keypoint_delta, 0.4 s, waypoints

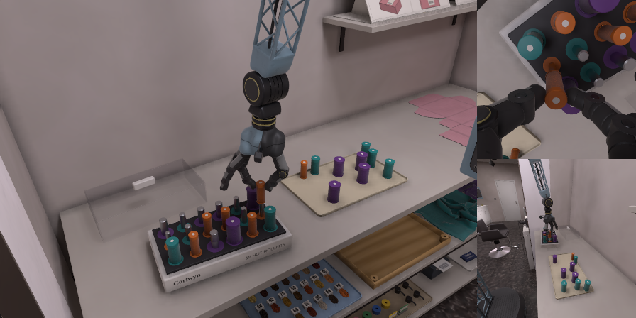R 30 577 823, -6 100 1, -97 -7 22, 19, tips 0 -24 175, 30 94 176, 0 19 178, -30 99 175. Camera 750, -3 52 86, 100 5 0

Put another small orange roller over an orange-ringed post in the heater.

R500538499486498505515500498t500511496i500500500m500483493r500500500
